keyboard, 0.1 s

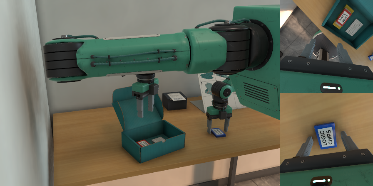R 377 629 1192, 1 100 0, 98 -1 20, 76. L 20 421 953, 0 100 0, 57 0 82, 59. Base. Camera 649, 0 34 94, 100 0 0

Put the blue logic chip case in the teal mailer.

R> f2
